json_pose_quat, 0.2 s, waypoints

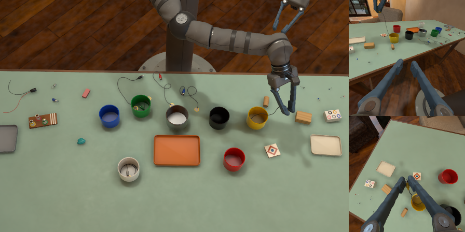R 790 8 1008, 58 3 -82, 5 -100 0, 8. L 425 228 943, 45 -79 -42, -88 -48 -5, 23. Camera 1294 -753 2422, -41 24 -88, 45 89 3
{"right": {"position": [0.790, 0.008, 1.008], "rotation": [0.007, -0.952, -0.025, -0.304], "gripper": 0.008}, "left": {"position": [0.425, 0.228, 0.943], "rotation": [0.258, 0.716, -0.443, 0.474], "gripper": 0.023}}

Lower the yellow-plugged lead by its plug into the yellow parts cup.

{"right": {"position": [0.797, -0.051, 0.990], "rotation": [0.007, -0.950, -0.021, -0.310], "gripper": 0.006}, "left": {"rotation": [0.260, 0.714, -0.446, 0.474]}}
